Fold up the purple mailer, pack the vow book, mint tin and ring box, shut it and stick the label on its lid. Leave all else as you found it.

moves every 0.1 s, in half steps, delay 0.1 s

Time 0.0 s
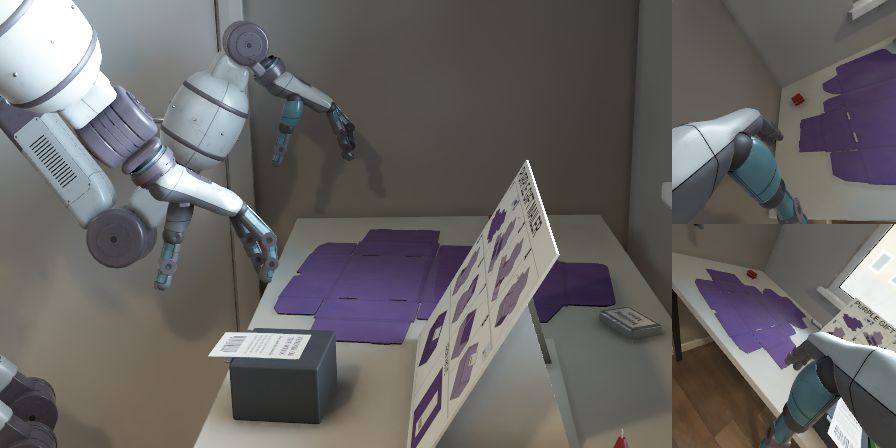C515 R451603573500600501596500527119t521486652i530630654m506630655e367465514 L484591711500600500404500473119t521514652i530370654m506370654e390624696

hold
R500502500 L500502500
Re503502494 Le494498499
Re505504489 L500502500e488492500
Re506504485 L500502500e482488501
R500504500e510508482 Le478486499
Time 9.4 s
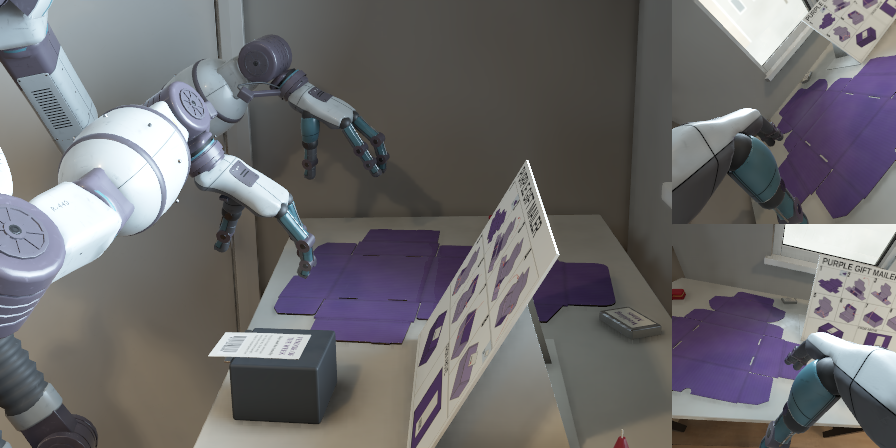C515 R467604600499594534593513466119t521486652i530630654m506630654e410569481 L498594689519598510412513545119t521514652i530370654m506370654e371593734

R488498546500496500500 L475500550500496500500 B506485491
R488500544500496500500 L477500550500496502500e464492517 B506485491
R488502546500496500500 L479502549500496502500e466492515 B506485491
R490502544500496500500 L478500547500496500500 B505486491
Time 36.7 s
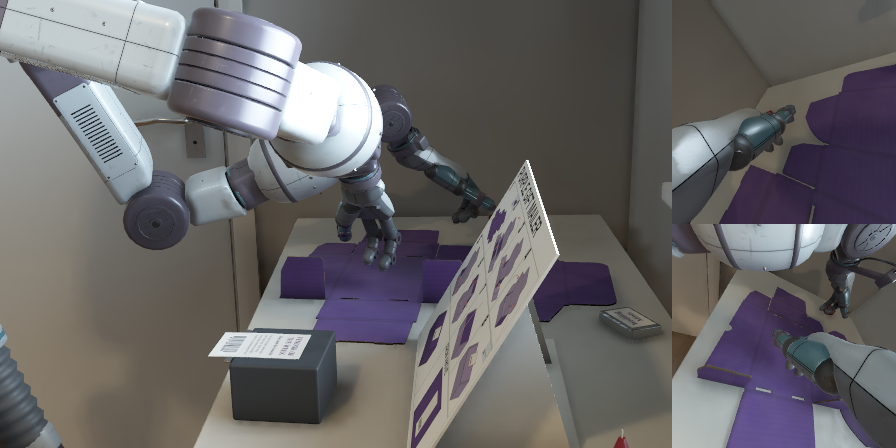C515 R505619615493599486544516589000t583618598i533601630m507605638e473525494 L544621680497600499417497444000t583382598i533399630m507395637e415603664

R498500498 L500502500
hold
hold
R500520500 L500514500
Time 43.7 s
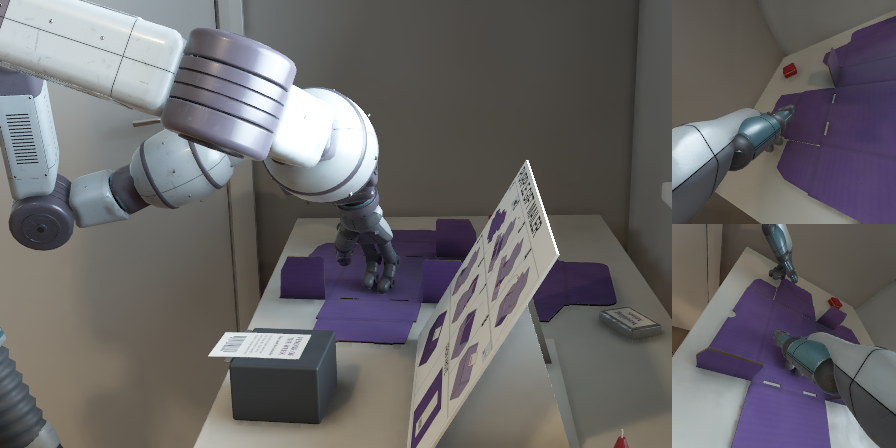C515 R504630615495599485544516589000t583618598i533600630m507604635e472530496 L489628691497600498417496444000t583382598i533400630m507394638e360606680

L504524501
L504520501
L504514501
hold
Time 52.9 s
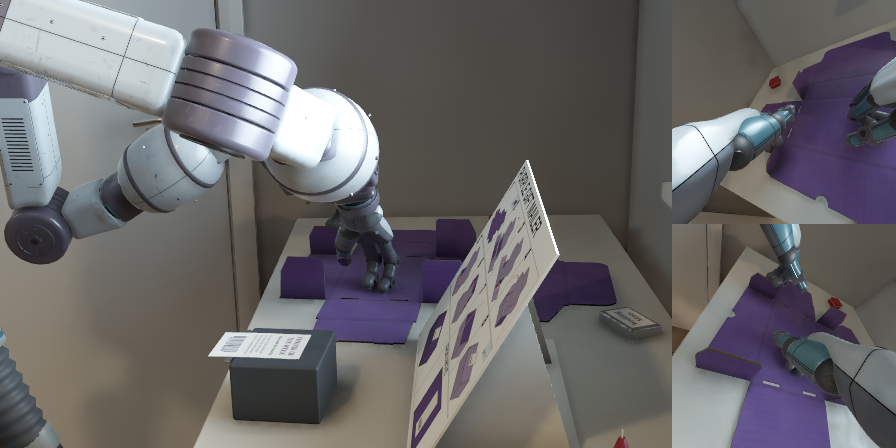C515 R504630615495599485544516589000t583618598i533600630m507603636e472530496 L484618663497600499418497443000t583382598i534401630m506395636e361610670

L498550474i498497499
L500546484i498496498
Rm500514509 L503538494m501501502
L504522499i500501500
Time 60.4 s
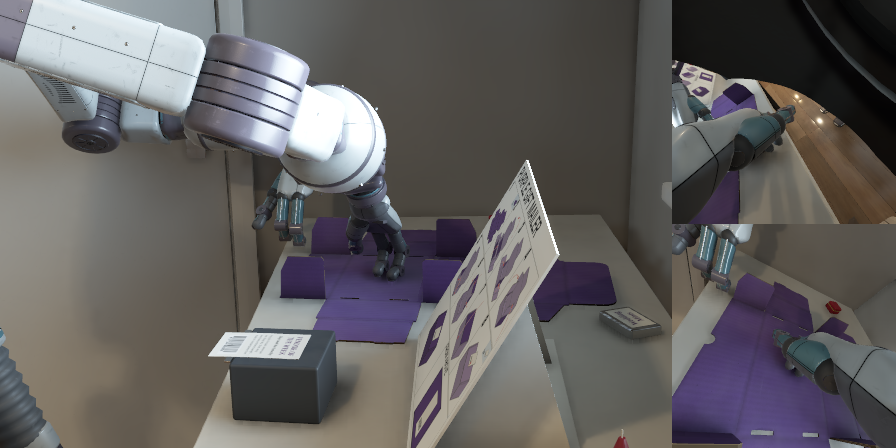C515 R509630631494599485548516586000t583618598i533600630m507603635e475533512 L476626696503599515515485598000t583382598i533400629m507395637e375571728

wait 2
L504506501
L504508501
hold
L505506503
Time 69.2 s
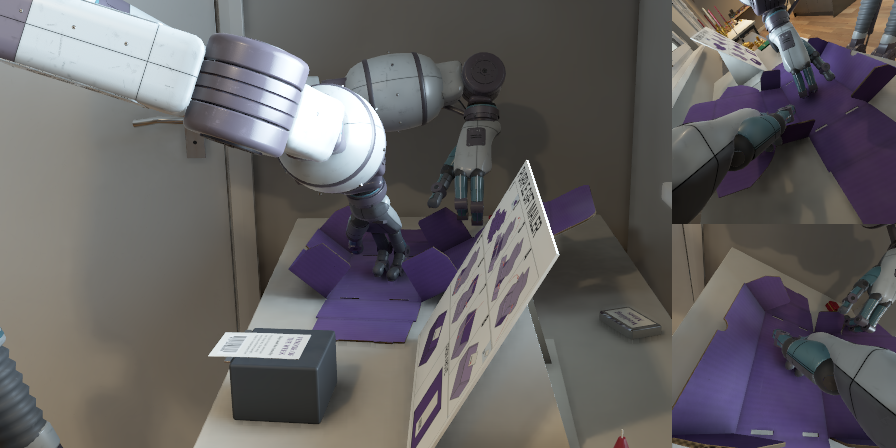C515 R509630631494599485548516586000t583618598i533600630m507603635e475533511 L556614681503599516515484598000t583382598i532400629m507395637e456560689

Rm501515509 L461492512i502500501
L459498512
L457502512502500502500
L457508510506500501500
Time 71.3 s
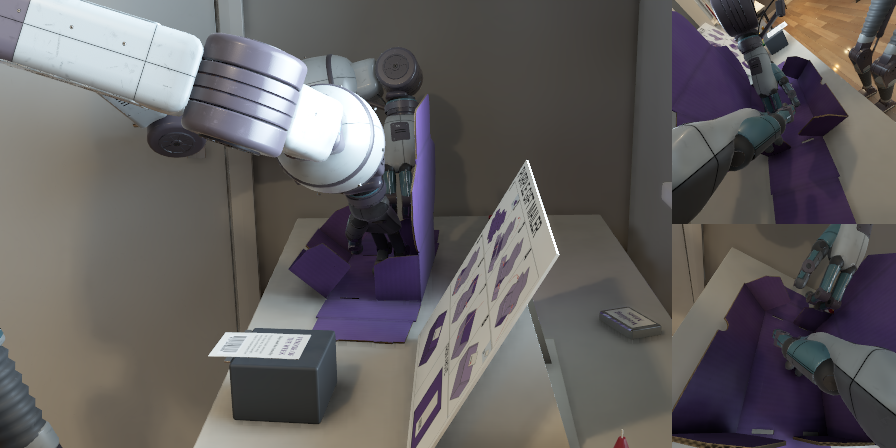C515 R508630630494599485548516586000t583618598i533600630m507604635e475533512 L523612687502598520497480598000t583382598i533399630m507396636e419572713

R493530495489498510500 Lm501498504
R498510498495498505500e505494505 Lm501497504
R500492500497500505500e506484503
R503480504497500505500
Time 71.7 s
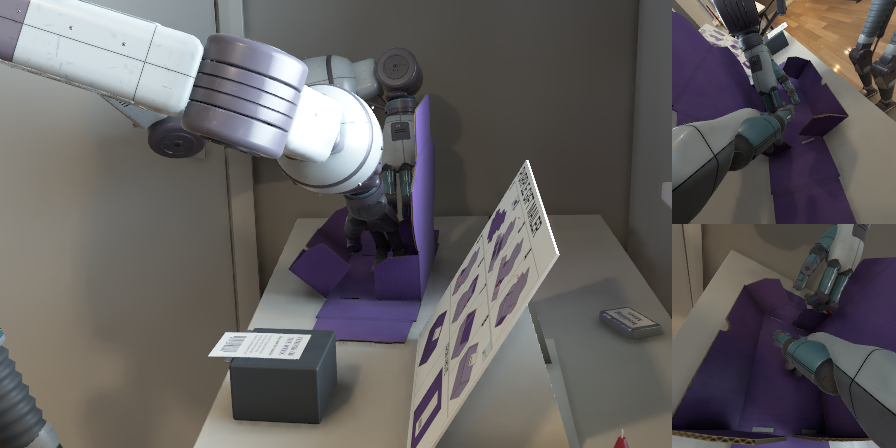C515 R508629630495599487549513586000t583618598i533600630m508607640e475533509 L523612687502598519497481598000t583382598i533399630m507396637e419572714

R505476505
R503476504m499494496
R502460502499498504500m498490494
R500440500501496504500e509460491
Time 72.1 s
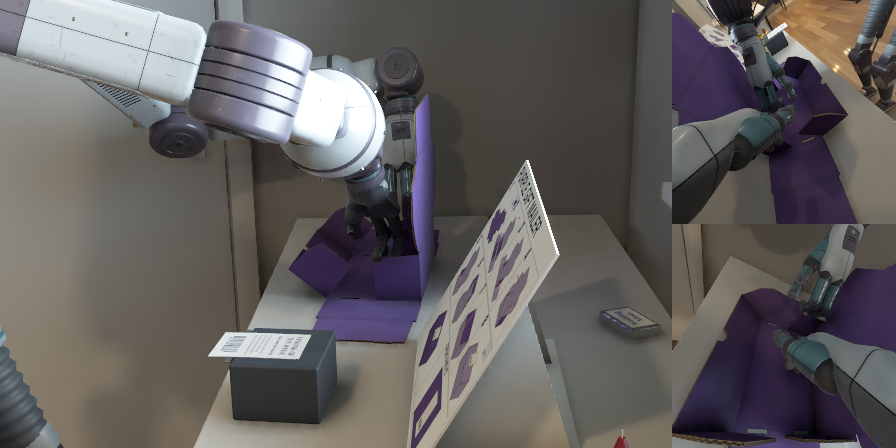C515 R508622630494599486549515586000t583618598i533600630m508611641e476529509 L523612688502598519498481598000t583382598i533399630m508394638e419572714

R493426493501494504500m499496497e507450479
R479426483501490504500e503452467 Lm499499503
R458446461500484502500e494462446
R439472442500478502500e486474429
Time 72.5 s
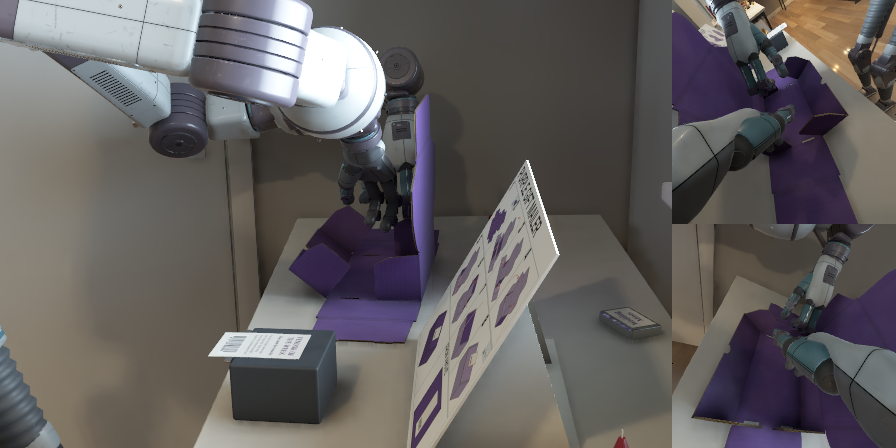C515 R505605628494599486543515589000t583618598i533600630m507605637e477519504 L523612688502598519498481598000t583382598i533399630m508395638e419572714

R428484433498476502500 Lm499499502
R422488436499478504500
R414498451499482504500 Lm499499502
R408510466499488504500e482502456
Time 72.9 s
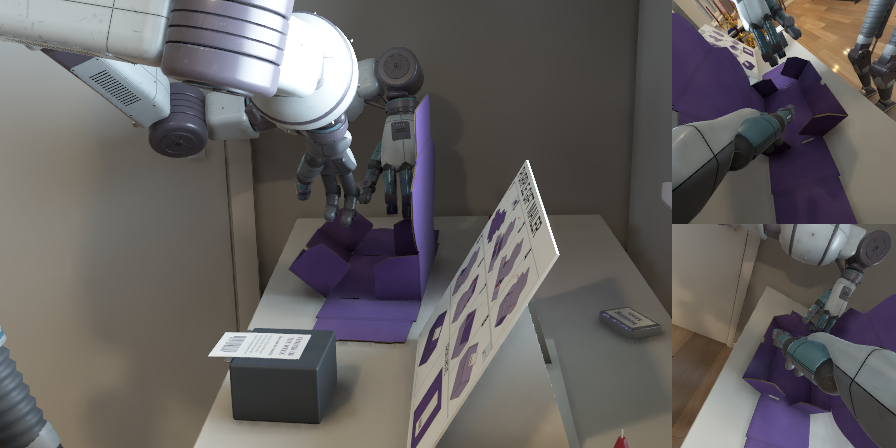C515 R489600613496599485528515595000t583618598i533600630m507605637e473514489 L523612687502598519498481598000t583382598i533399630m507395638e419572714

R404518475498492502500e485510468
R408522481498494502500e486518476
R434536487e490528485
R463544493500496502500
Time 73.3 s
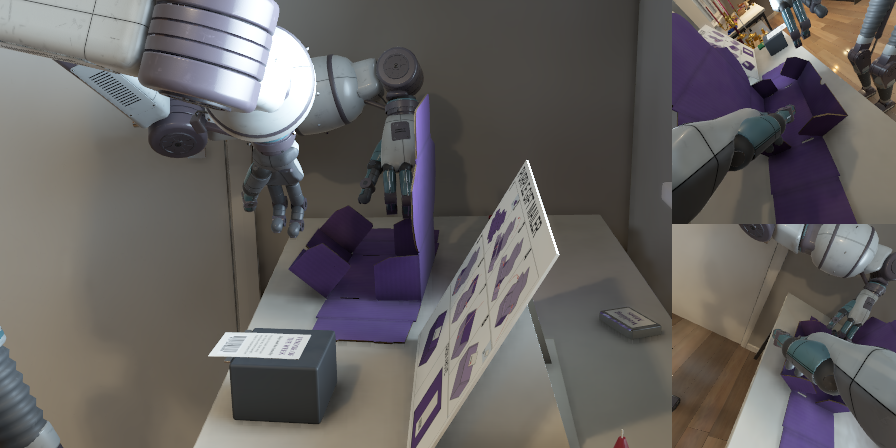C515 R469603608497599485522515596000t583618598i533600630m507605637e470516480 L523612687502598519498481598000t583382598i533399630m507395638e419572714

R490546497
R506538499
R508526501
hold
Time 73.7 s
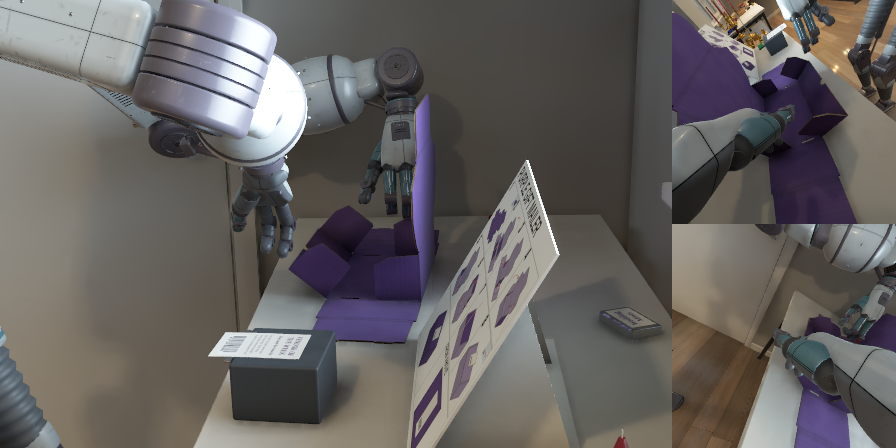C515 R466611607497599485521515597000t583618598i533600630m507605637e468521480 L523612687502598519498481598000t583382598i533399630m507395638e419572714

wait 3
Lm500498502
R506506503
hold
hold
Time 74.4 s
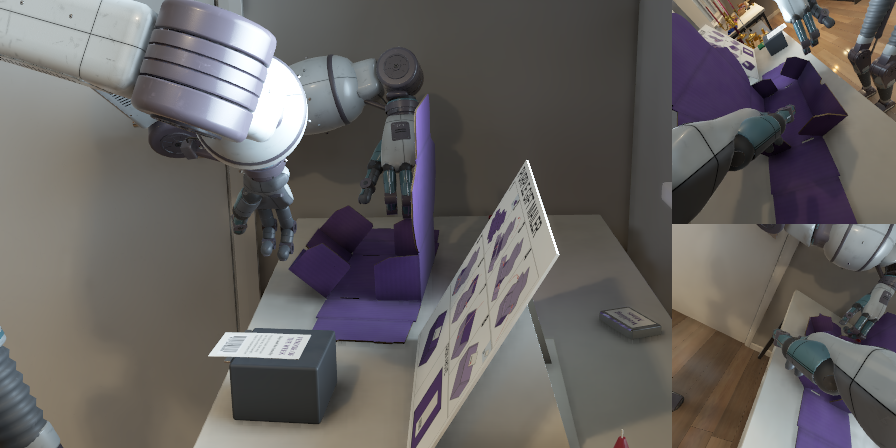C515 R467612607497599485521515597000t583618598i533600630m507605637e468522480 L523612687502598519498481598000t583382598i533399630m507395637e419572714

hold
R518502497
R533500491
R543496490 Lm500499503
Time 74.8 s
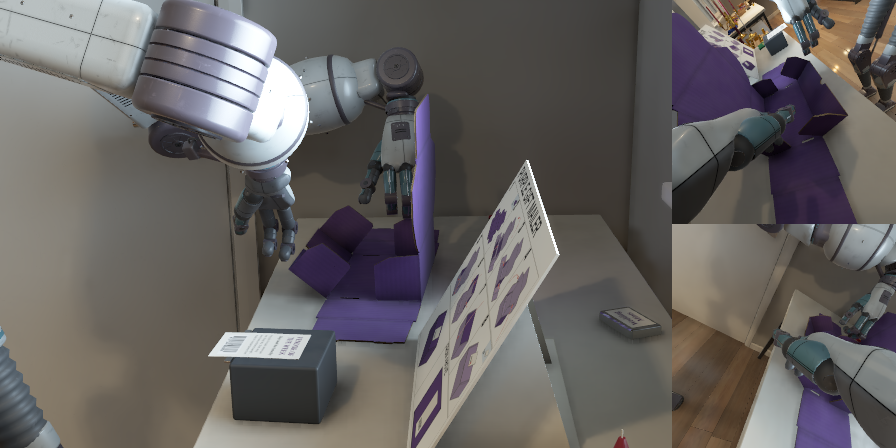C515 R468612607497599485521515597000t583618598i533600630m507605637e468522480 L523612687502598519498481598000t583382598i533399630m507395637e419572714

R543492492e504476497
R546490494
R546492496
R546498494 Lm499498503
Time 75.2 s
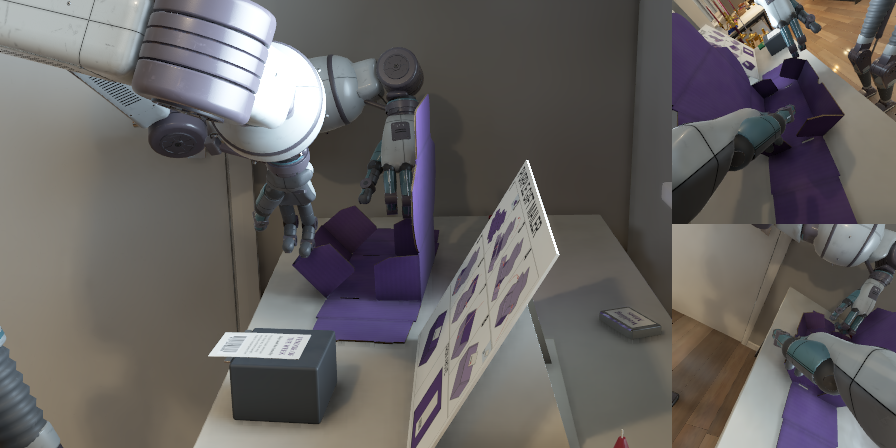C515 R477610605497599485520515597000t583618598i533600630m507605637e469517479 L523612687502598519498481598000t583382598i533399630m507395637e419572714

R546502494
R548508493m500500501
R546514496498506502500
R538520497498512502500e503504508 Lm500498504
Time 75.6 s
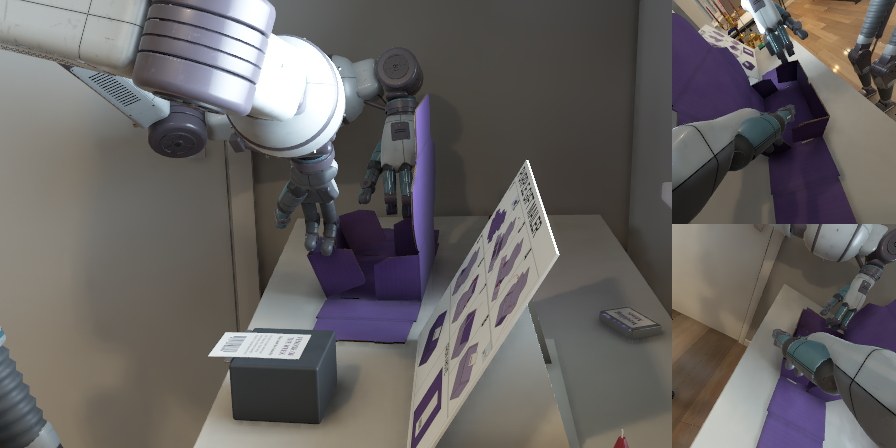C515 R486609603497599485520515597000t583618598i533600630m507605637e469516479 L523612687502598519498481598000t583382598i533399630m506395637e419572714

R530526498496518501500
R516528500492518501500
R504526501492516503500 Lm500498503
R498526500491512505500m499502502 L503528504
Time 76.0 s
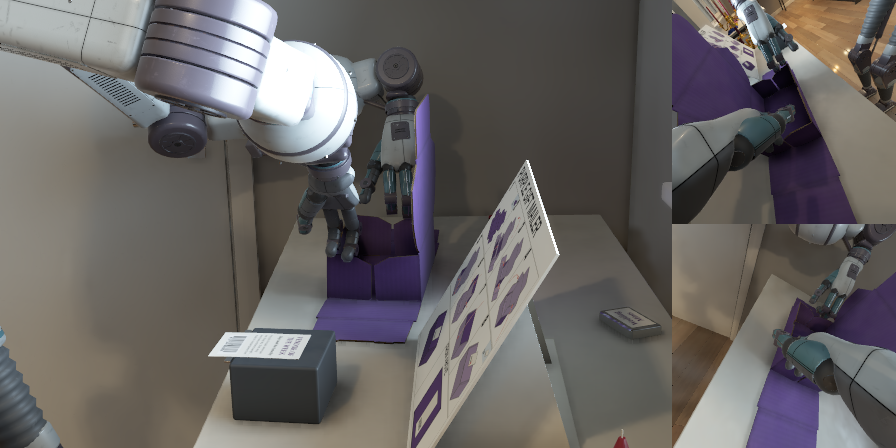C515 R492612603495599485531516594000t583618598i533600630m507604636e469517480 L523612687502598519498481598000t583382598i533399630m507395638e419572714

R499528496491510505500
hold
Rm499503504
R503526495 Lm501498502
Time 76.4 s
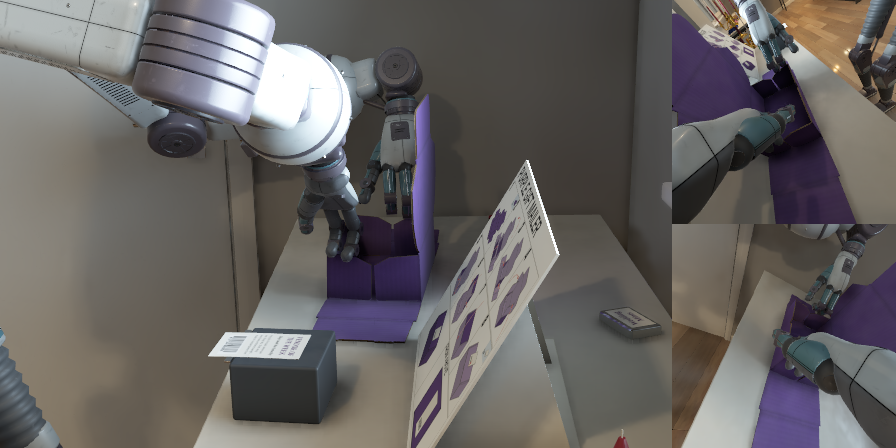C515 R491612603495599485536516592000t583618598i533600630m507604635e469519480 L523612687502598519498481598000t583382598i533399630m506395638e419572713

Rm498503504
Rm498504504
Rm498504505 L502518502509502505500
L500510502507506505500
L496510503509510505500
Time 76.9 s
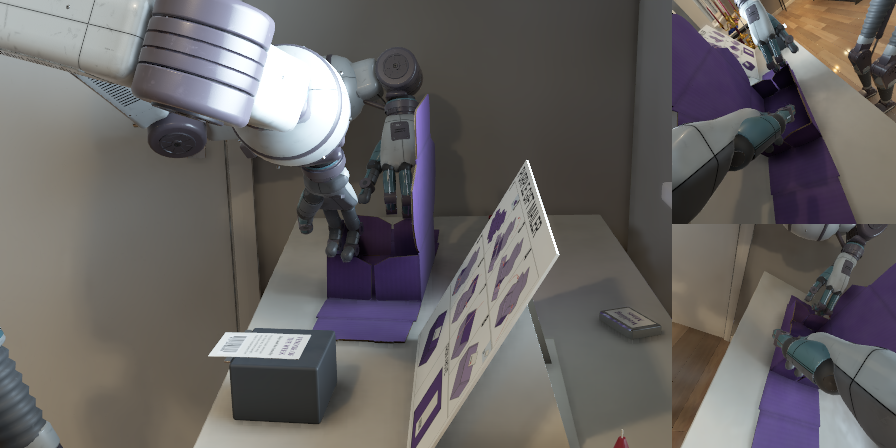C515 R491612604495599486536515592000t583618598i533600630m507603636e469519480 L523612687502598518499482598000t583382598i533399630m506395638e419572714

Rm498506505 L492514503508510503500
L490518503506512503500
L493522505505514503500m500499500
Rm498507504 L499526506502516502500
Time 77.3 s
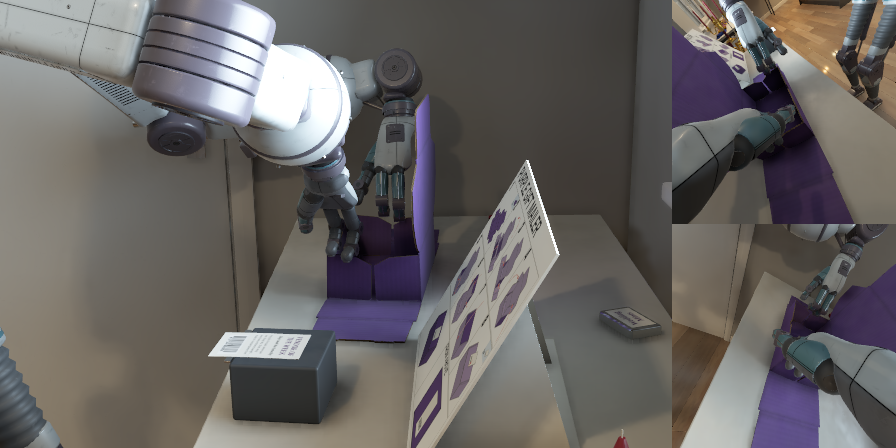C515 R491612604495599486536515592000t583618598i533600630m507603638e469519479 L520613688503598521507479598000t583382598i533399630m507394640e419571715

L505530507502516502500m500500499
L507536507505512503500
Rm498507503 L505544507508506503500
L501548508512502500500
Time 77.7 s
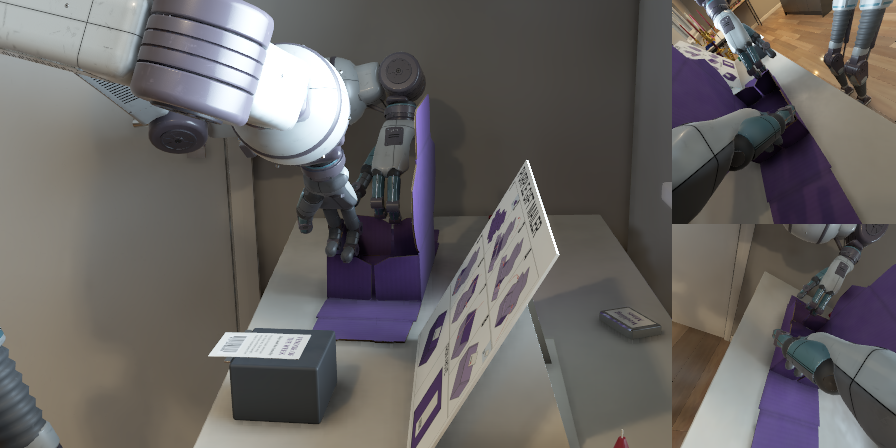C515 R491612603495599486536515592000t583618598i533600630m507605638e469519479 L521614688505598519517481597000t583382598i533399629m507395637e420570715

L501550510i500501502
hold
Rm498504502 Li501501503
R506528499 Li502501504
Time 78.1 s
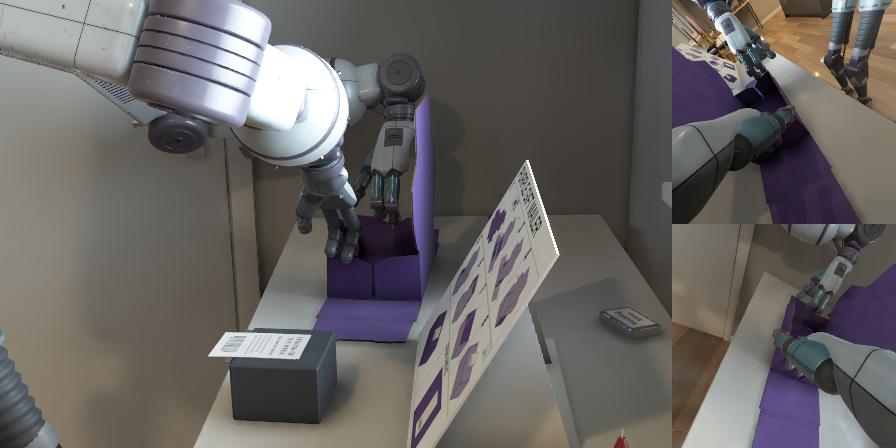C515 R490612603495599486536515592000t583618598i533600630m507606638e469519479 L520615688505598517517482597000t583382598i532399628m507396637e420570714

Lm499499502
R506526499
R506514499491502505500 Li502501505m499498502
R504502499496500503500m499504503
R504488501498500502500
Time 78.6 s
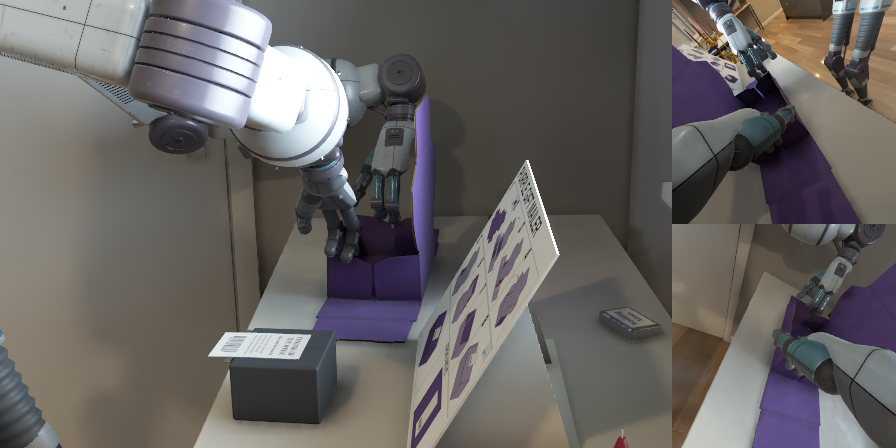C515 R490612603496599486536514592000t583618598i533600630m506606638e468519479 L521615688504599517517483597000t583382598i532399628m507396637e421571714

R505476505m500500501
R505474507498500502500m501497498e506474503 Li502501504m498499502
R503480506498504502500 L499548508520500497500i502501504
R499490496498518502500m501497498 L499548508
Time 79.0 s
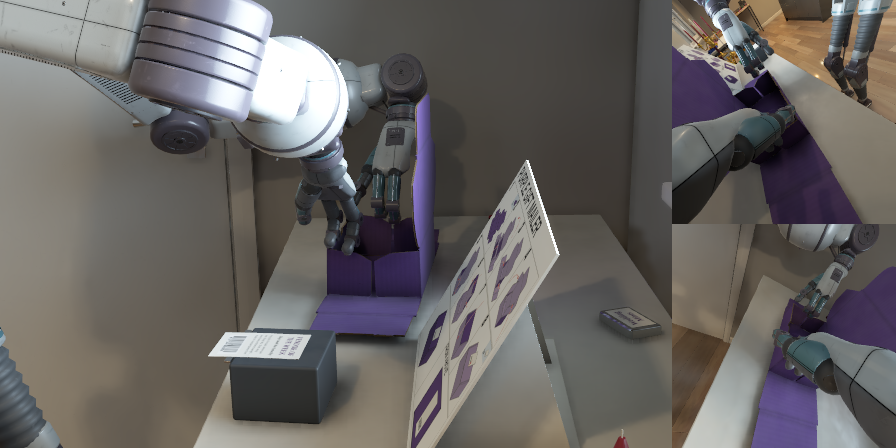C515 R490607603496599487536514592000t583618598i533600630m506608640e468516478 L521615689504599516518483597000t583382598i533400629m508395638e421570714

R494500487498534502500 Li502500504
R489506479500548502500 Li503498504
R489504477500556502500 Lm497499501
R489506479498558502500e484534484
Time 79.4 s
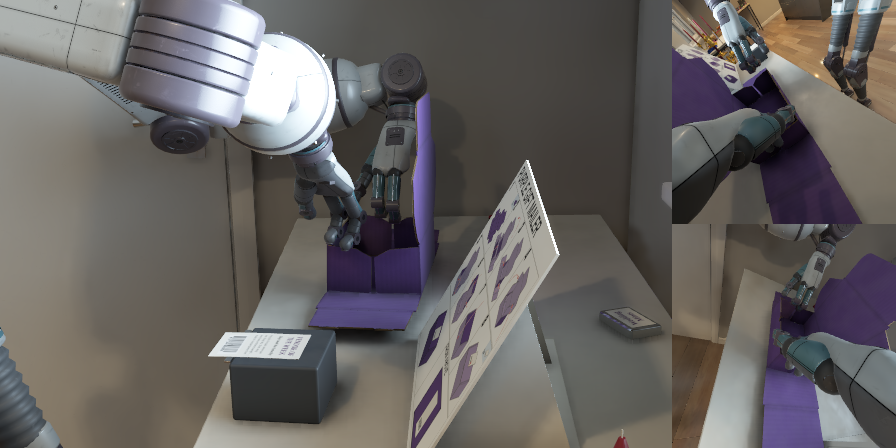C515 R488605600492599488556514581000t583618598i533600630m507605638e466519474 L521615689504599517518483597000t583382598i533402630m508395638e421570714

R493506481498558500500e487530494 Li503497504
R498510484498556498500e490534501
R502512488498556498500e495538511 Li503496504
R509516493498558498500e501540520
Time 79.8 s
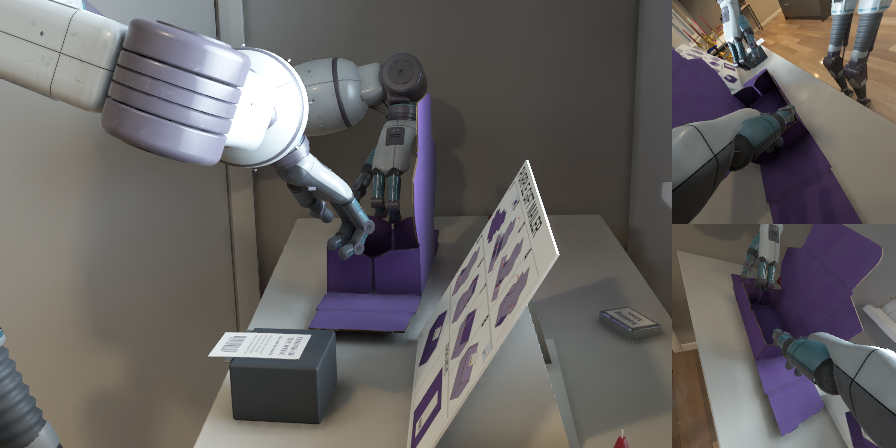C515 R486606595487599493585515550000t583618598i533600630m507605638e463527472 L521614689504598517518483597000t583382598i533402630m507395638e421570714

R516518496497558496500e502540530 Li503496503
R520516499497556494500e505538538 Lm497499500
R518518499495556495500e506538542 Li503497503
R518520499495558495500e506542546
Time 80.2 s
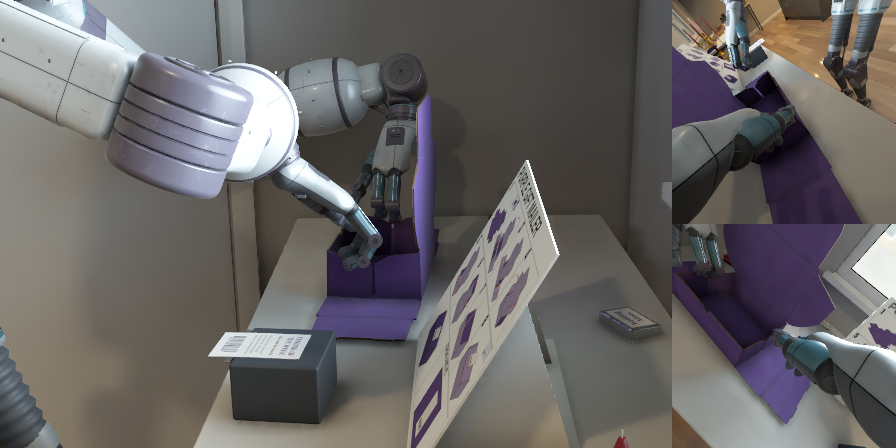C515 R488608593488599499599512509000t583618598i533600630m507605638e462535476 L521614689504598517518483597000t583382598i533399630m507395637e421570714

R520518499497558494500e505540548 Lm497500501
R518522499495556497500e503542548
R518520499495556497500e501542550 Lm497500502
R518520499495558495500e499544551
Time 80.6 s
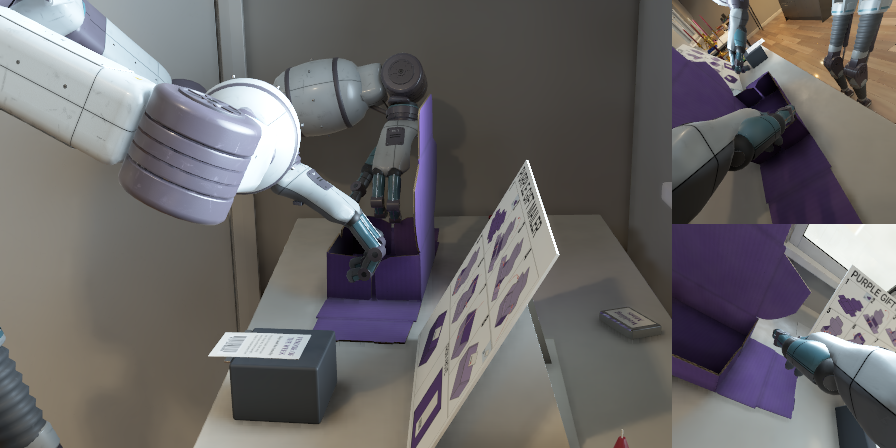C515 R491611592491600502594509467000t583618598i533600630m507605638e463544486 L521615689504599517518483597000t583382598i533399630m507394637e421570714

R518520499495558495500e507526551 Li503499503m497500502
R518518501497554496500e521496550
R518516501497548496500e526478545
R514514502496536499500e521480533 Li503499503
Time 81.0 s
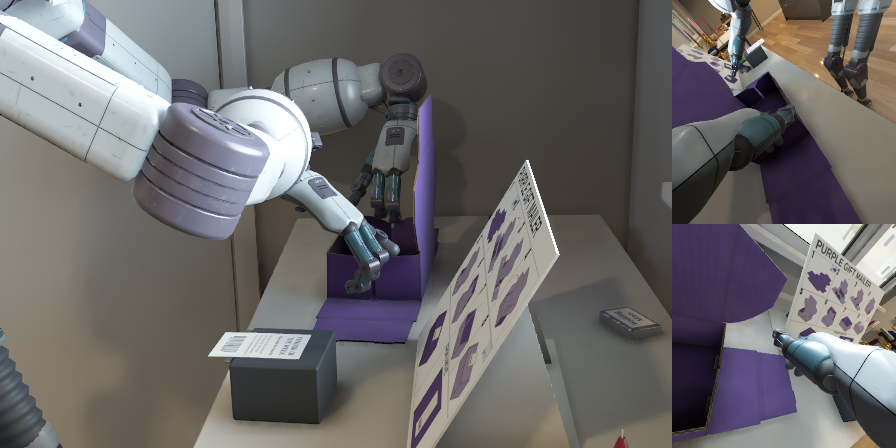C515 R494614591496600504572506430000t583618598i533600630m507605638e464549495 L521615689504599517518483597000t583382598i533399630m507395637e421570714

R510510503498522498500e513488522 Li503500503
R506508503498510500500e506494511
Lm497500502
hold
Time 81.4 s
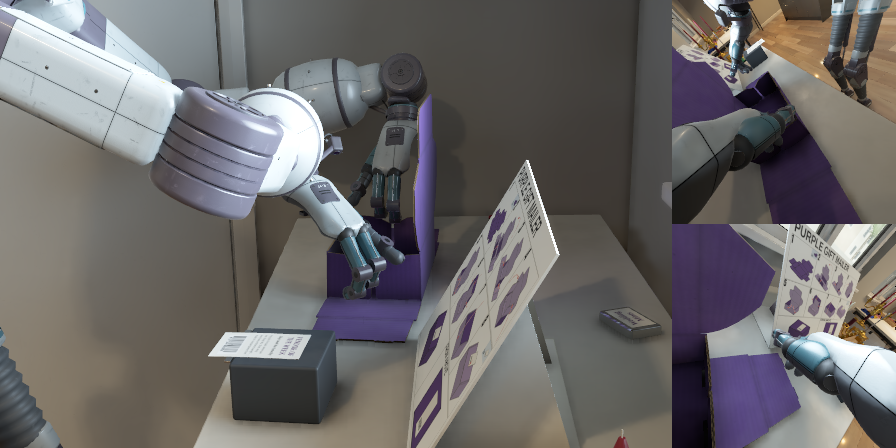C515 R496616591499600504557504418000t583618598i533600630m507605638e467546500 L521615689504599517518483597000t583382598i533399630m507395637e421570714

hold
R505504503
Li504500503
R506504503
R507504505 Lm496499502
R507504505
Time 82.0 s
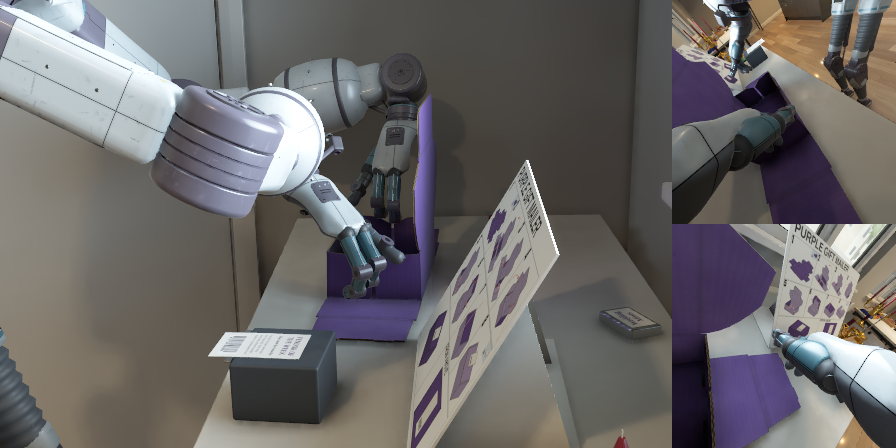C515 R496616591499600503557504418000t583618598i533600630m507605638e467546500 L521614689504599517518483597000t583382598i533400630m507396637e421570714

hold
hold
Li504496503m497498502
hold
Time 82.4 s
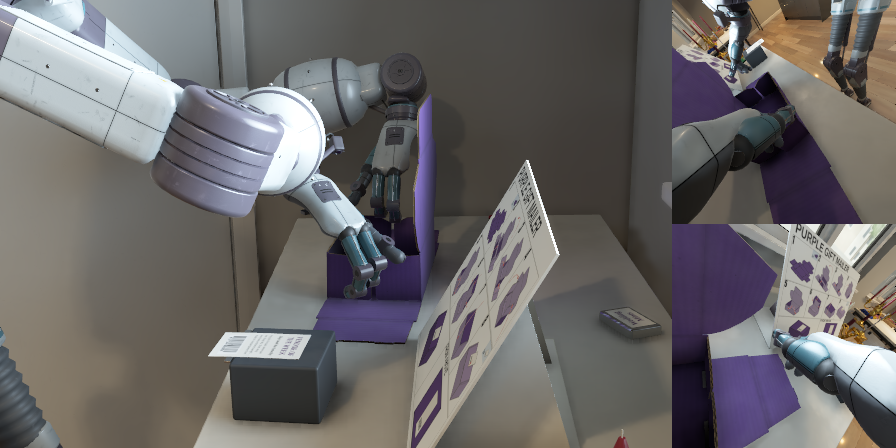C515 R496616591499600503557504418000t583618598i533600630m507605638e467546501 L521614689504599517518483597000t583382598i533403630m507396637e421570714

R504508499 Li504494503
R502520488e504484487
R500534474e507476479 L500550502i504493503m497498503
R499546464e496490468
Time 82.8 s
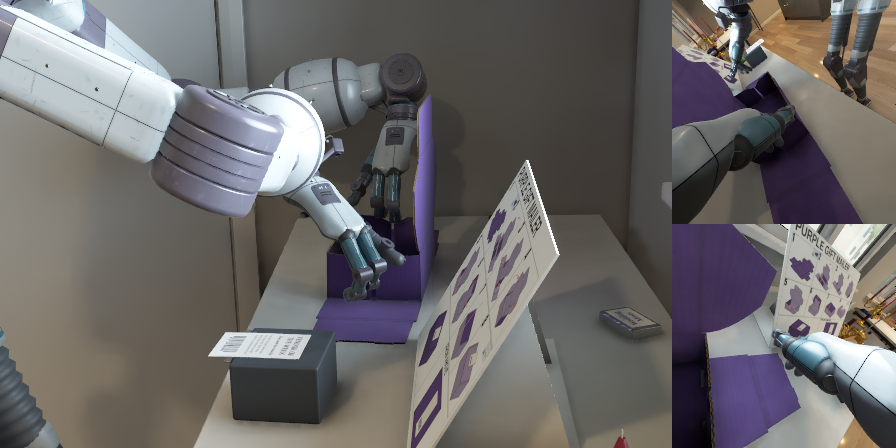C515 R496617590499600503557503418000t583618598i533600630m507605638e468544500 L521614689504599517518483597000t583382598i533402630m507395637e421570714

R497554462e485510468 Li503493503
R500546474e487512478 Lm496499502
R503536490
R504526499
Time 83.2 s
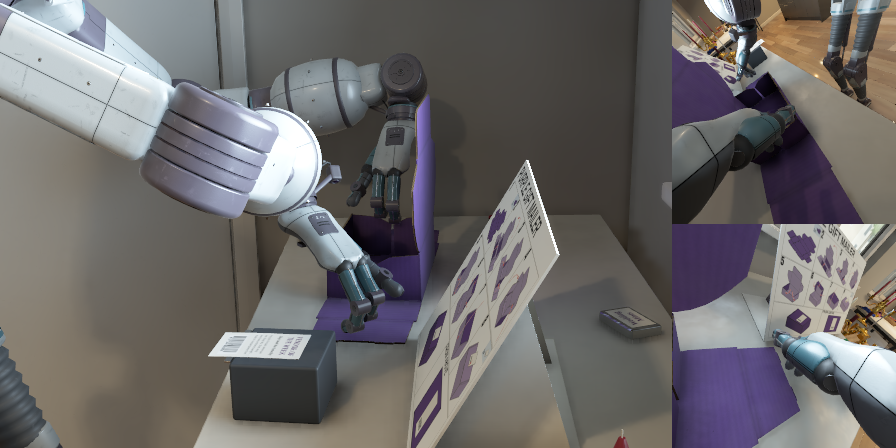C515 R494627582498600503557504418000t583618598i533600630m507605638e466544494 L521615688504599516518483597000t583382598i533399630m507394638e421570714

R504522501 L499548506m496500501
R504520501500498500500 Lm495501501
R504516501 Li504497504
R504510501 Li504498504
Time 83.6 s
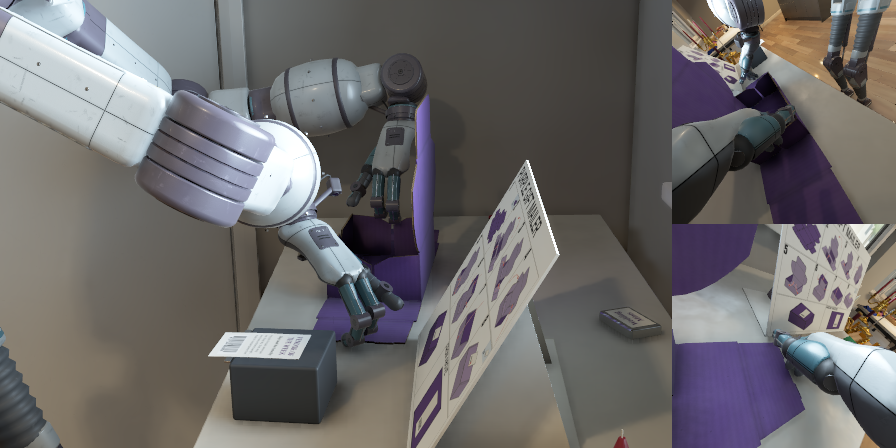C515 R494631582498600503558504418000t583618598i533600630m507605638e465546494 L521615689504599516518483597000t583382598i533398629m507394638e421570714

R503508504 Lm496501501
Li504499503
Li504499503
R505508505 Li504500502
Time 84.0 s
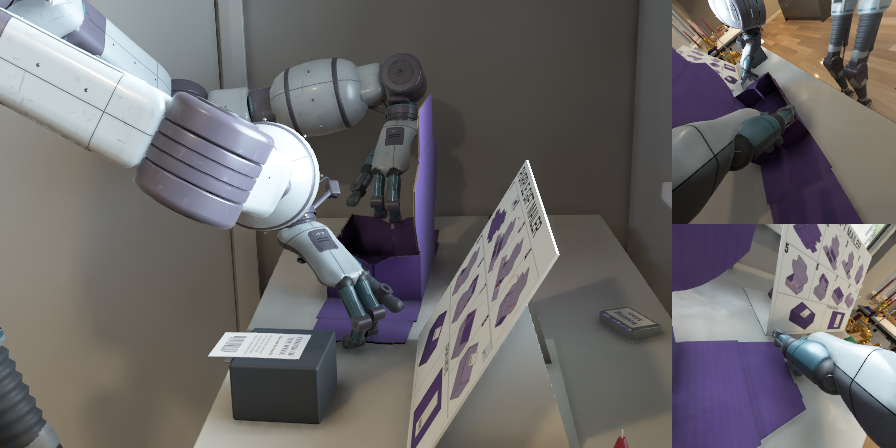C515 R494631582499600503558503419000t583618598i533600630m507605637e465547494 L521614688504599516518483597000t583382598i533398631m507395637e421570714

R506508511
R506508517 Li504500502
R507508521 Li504500502
R507508521
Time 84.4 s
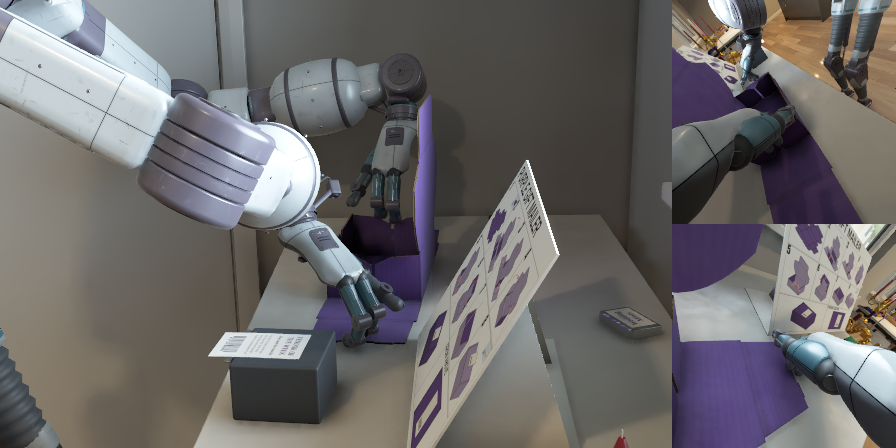C515 R495631583499600503558503418000t583618598i533600630m507605637e465547496 L521614688504599516518483597000t583382598i533399630m507395637e421570714

Rm501501501 Li504500503m497501502
R505504509
R505496507m502498501
R505484509e508486499 Li505497503
